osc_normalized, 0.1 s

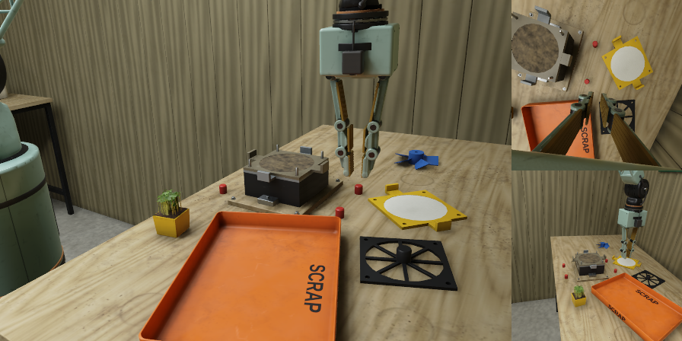R 357 -724 131, 0 -2 -100, 17 -98 2, 19. Base. Camera -371 -1000 408, 77 53 -35, 55 -83 -5

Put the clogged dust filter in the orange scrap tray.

[0.086, 0.120, 0.000, -0.001, 0.002, -0.060, 0.78, 0.000, 0.000, 0.000]
